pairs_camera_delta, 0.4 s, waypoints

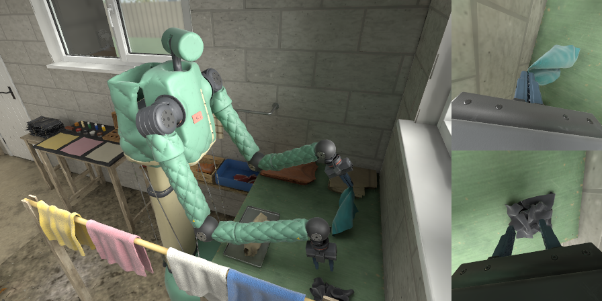R 404 476 1133, 28 86 43, 88 -5 -47, 47. L 572 154 1274, 61 76 20, -69 40 61, 2. Base. Camera 1974, -6 -85 -53

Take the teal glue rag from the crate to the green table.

R: position x=+33 y=-52 z=+64 rotation rx=+0.8 ry=-0.6 rz=+0.9 | L: position x=-8 y=+63 z=+139 rotation rx=+7.2 ry=-9.6 rz=+14.5 grip=+1 | base forward=+0 left=+0 turn_left=+0.0
